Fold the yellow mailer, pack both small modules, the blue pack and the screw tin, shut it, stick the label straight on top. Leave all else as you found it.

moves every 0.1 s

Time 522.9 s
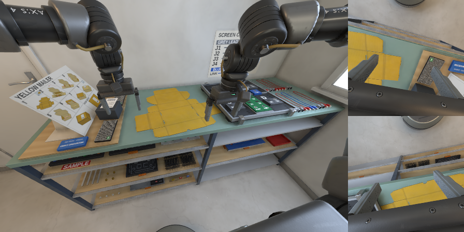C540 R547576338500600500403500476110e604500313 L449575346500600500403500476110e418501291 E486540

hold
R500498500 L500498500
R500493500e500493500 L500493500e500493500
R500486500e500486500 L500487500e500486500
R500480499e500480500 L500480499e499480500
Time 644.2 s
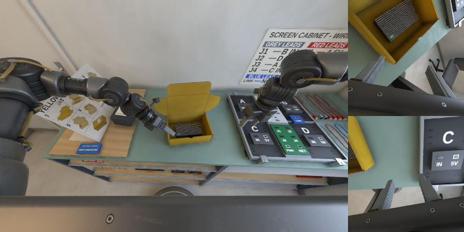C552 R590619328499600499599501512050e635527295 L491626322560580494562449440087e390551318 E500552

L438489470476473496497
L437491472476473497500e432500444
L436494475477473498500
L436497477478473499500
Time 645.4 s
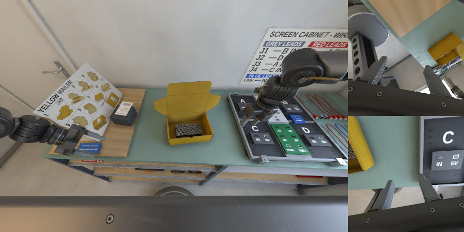C552 R590618328499600500599501512050e636527295 L413626302564576504554451569077e341553245 E500552

L430517497481473506497e498505474
L431517497481474506500e499504484
L430517498481474506500e500503491
L431517498482474506500e500500499
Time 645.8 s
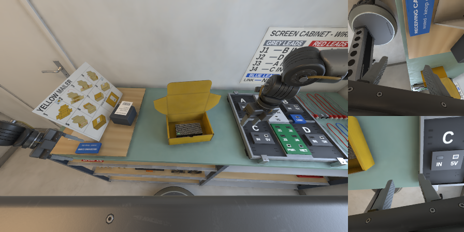C552 R590617328500600500599501512050e636526295 L390630301558581506530472591074e341554237 E500552

L438521501483476506500
L450526509485479505500
L469529516489485504497
L490528521
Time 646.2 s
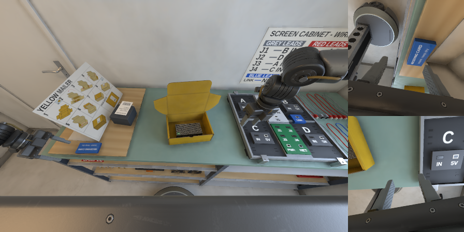C552 R590617328500600500599500512050e636526295 L367640303551586504500495600074e342554244 E500552

L502521517
L504510509500499501500
hold
L500500499
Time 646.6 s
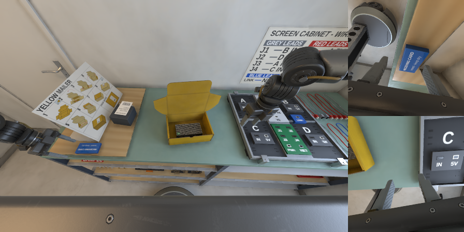C552 R590617328499600499599501512050e635526295 L367646308550586504498496600071e342555250 E500552

hold
hold
hold
hold
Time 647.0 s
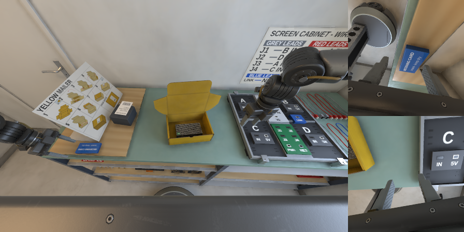C552 R590617328500600500599501512050e636526295 L367646308550586505497496600071e342555250 E500552

hold
L506511511500501500500
L511521521500502500500
L514525520
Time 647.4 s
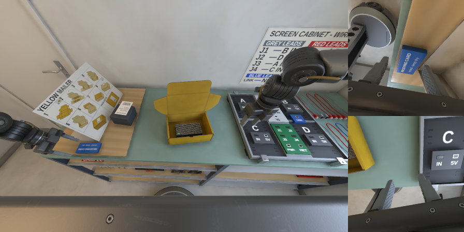C552 R590617328500600500599500512050e636526295 L369650312550586504499496600071e343556256 E500552

L512521510
R500500500 L508515502
L505508499500500500497
L502504499
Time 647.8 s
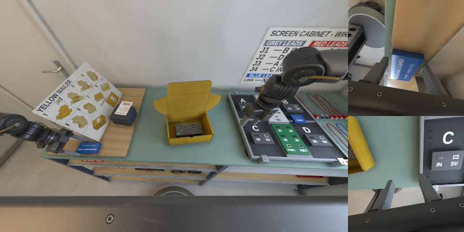C552 R590617328500600500599501512050e635526295 L373656314550586503499497600071e345559260 E500552

L502503500
hold
hold
hold
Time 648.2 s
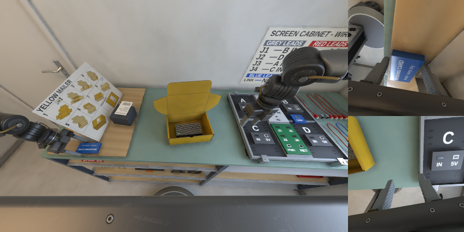C552 R590617328500600499599501512050e636526295 L373657314550586503499497600068e345559260 E500552

L500499500500500500478
hold
hold
L500500500
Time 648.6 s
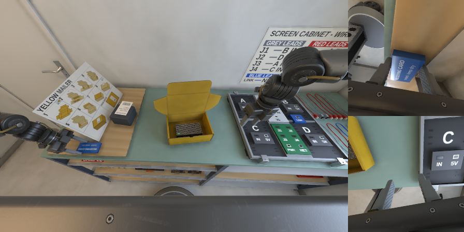C552 R590617328500600500599501512050e636526295 L373657314550586503499497600057e345559260 E500552

hold
hold
hold
L502483481
L508468465
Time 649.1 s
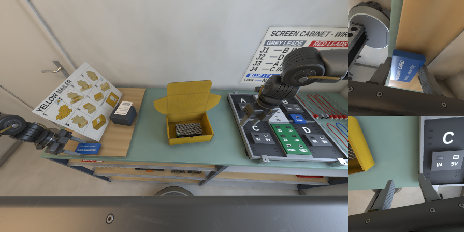C552 R590618328500600499599501512050e636526294 L374653309550587503499497600057e344558257 E500552

R500499499 L526466469
L548474487500500500500
R501500500 L562481505
L566486514499499499500
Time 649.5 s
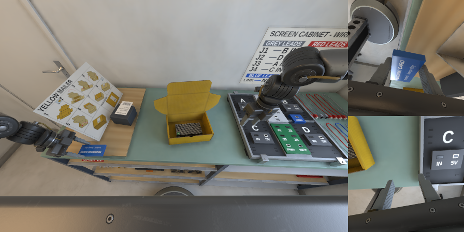C552 R590617328500600500599500512050e635526295 L392643306549587503499497600057e342555249 E500552

L566488517
L565488515500499499500e508500538
L564487514e512499543
L564487515500499500500e516500547
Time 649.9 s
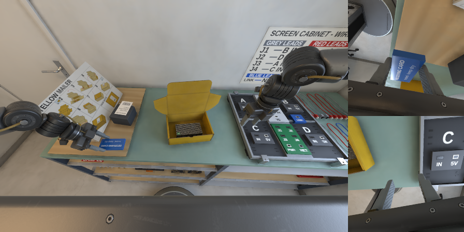C552 R590617328500600500599500512050e636526295 L418639312550587504497497600057e345555263 E500552

R500500500 L565489516e521502552
L566491519500499499500e527503556
L566492519500499499500e533502558
L565492519e538500558
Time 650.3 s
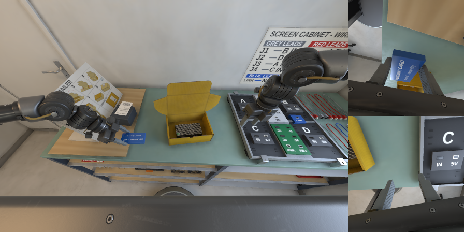C552 R589618328500600499599501512050e635526295 L441636318550586504496498600057e356557285 E500552

L563493518500498500500
L564493519
L564494520500498500500
L564495522
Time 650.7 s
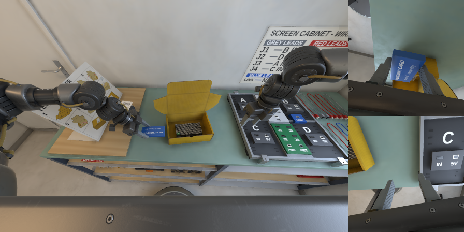C552 R590617328500600500599500512050e635526295 L469633327550587505494498600057e374556307 E500552

L564496522500498500500e559499541
L564495522e561498536
L563496521501498500500e560498530
L563497521501497500500e561500525
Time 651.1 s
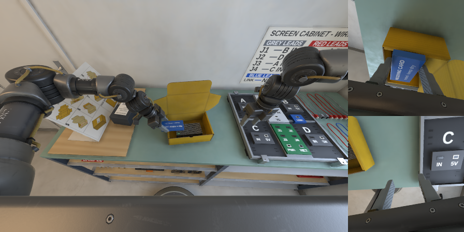C552 R589617328500600499599500512050e635526295 L495632336549587506491498600057e398556322 E500552

L564499522e563500521
L559505521500498499500e560506515
L543523516e545517508
L522540508
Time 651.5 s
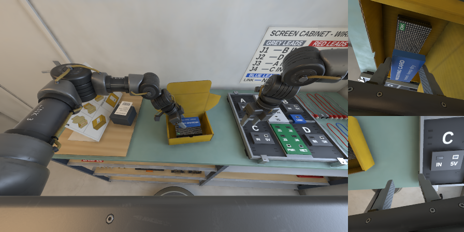C552 R589617328499600500599501512050e635526295 L514635343549587506489499599057e421559328 E500552

L505545503501499500500
L499538501
L497527500
L498520499
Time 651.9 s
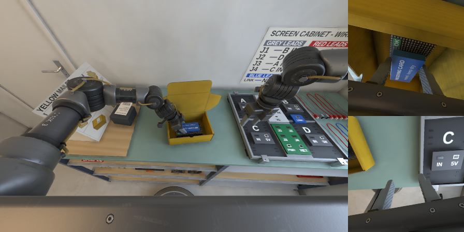C552 R590617328500600500599500512050e636526295 L516651343549587507488498599057e425570327 E500552

L500510500
hold
hold
L499501500500500500514
hold
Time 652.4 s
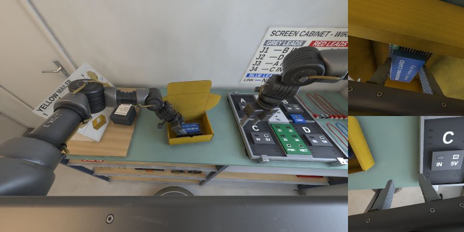C552 R590617328500600500599501512050e635526295 L516652344550586508488498599057e424572327 E500552

L499501500
hold
hold
hold
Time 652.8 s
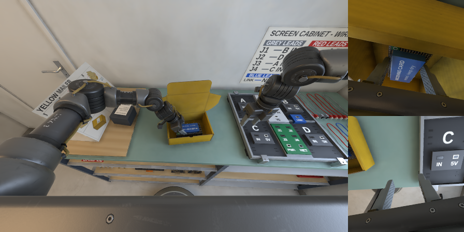C552 R589617328499600500599501512050e635526295 L516653343550586508488498599070e424572327 E500552

hold
hold
L500495500
L499474500
L496451499500501501500e493464505
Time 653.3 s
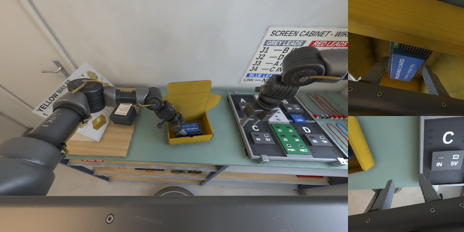C552 R589617328499600500599501512050e635526295 L516649343550587508488498599071e424570327 E500552

L482443497502505504500e488450505
L466449494504510508500
L451458492506514511500
L443463492507516513500
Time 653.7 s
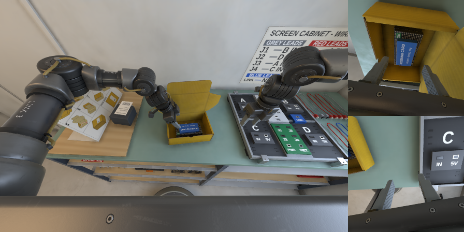C552 R589617328499600500599501512050e635526295 L505629342543590507500492600071e416551328 E500552

L439468492507517514500
L440469491507517514500
L440468491507517514500e470459484
L439468492508517514500e469457480
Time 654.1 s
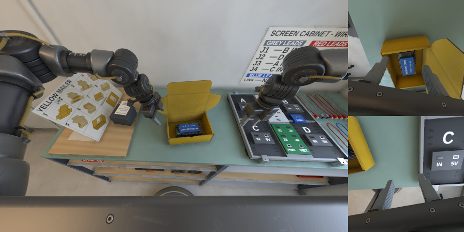C552 R590617328499600499599501512050e635526295 L481616338527596509524484596071e404535323 E500552

L438468494508517514500
L436470494507517514500
L436471497507516514500e468468472
L435473500507516514500e469464467
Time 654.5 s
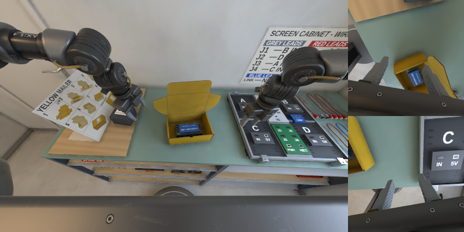C552 R590617328499600499599501512050e635526295 L457604336513598515548480585071e391521313 E500552

L435474502507516513500e470466464
L434476504507516513500e469470461
L434478507507516513500e467481462
L434480509507515512500e468490463
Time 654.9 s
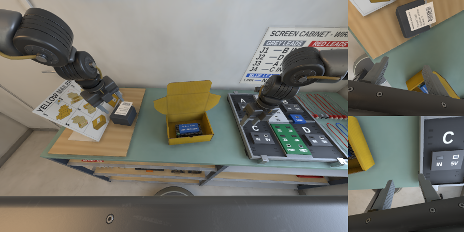C552 R589617328499600499599501512050e635526295 L431595338500597524569483571071e378510298 E500552

L434482512507514512500e469492462
L434483514507514512500e470497463
L435485516507514511500e470506465
L435486518507513511500e470513468
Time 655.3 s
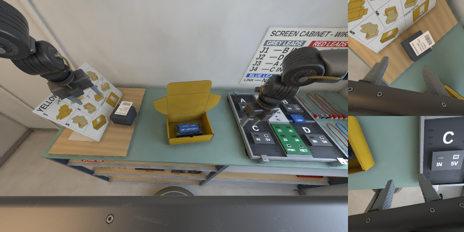C552 R590617328499600499599501512050e635526295 L406588343491594534583488554071e366509283 E500552

L434489520506513510500e473517471
L434491521506512510500e476519473
L435492522506512510500e477524476
L436492522507512510500e480524479
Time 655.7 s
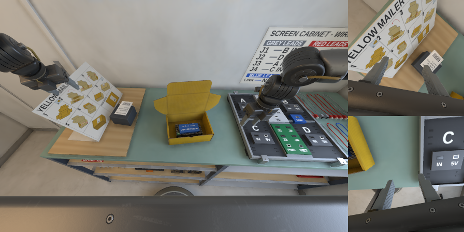C552 R590617328499600500599501512050e636526295 L383584350487590542591495540071e356517272 E500552

L436492523507512510500
L436492523507512510500
L436491523506512510500
L438491523506512510500e491521491
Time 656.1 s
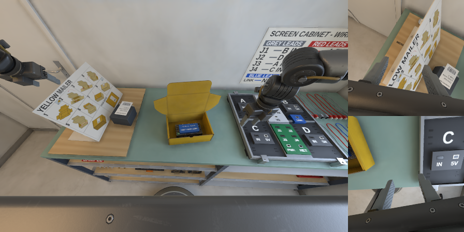C552 R590618328499600500599501512050e636526295 L359581359484584552597504524071e350525265 E500552

L445492520506510509500e493520495
L455495516505508507500e495517498
L473496510503505505500
L489498504
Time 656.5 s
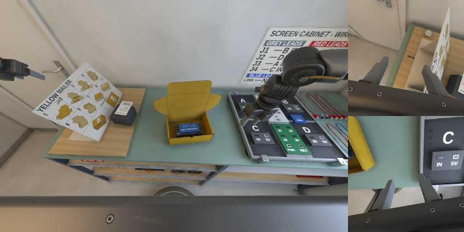C552 R590617328500600500599500512050e636526295 L338578366483579559598514511071e348531265 E500552

L499498501501500501500
L501499500
hold
L511491497
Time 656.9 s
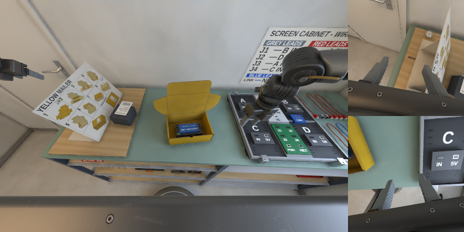C552 R589617328499600500599501512050e635526295 L337578366482578560598514511071e348531264 E500552

L531475492
L537469490
L524480493
hold
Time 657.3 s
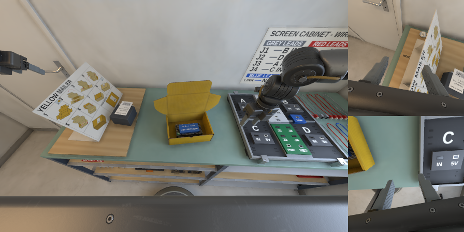C552 R589617328499600500599501512050e635526295 L348569363482578560598514511071e348527264 E500552

hold
hold
hold
hold
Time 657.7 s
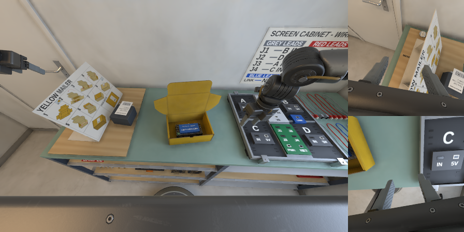C552 R590617328500600499599500512050e636526295 L348570363482578560598514511071e349527264 E500552

L503498499
L503498500
hold
hold
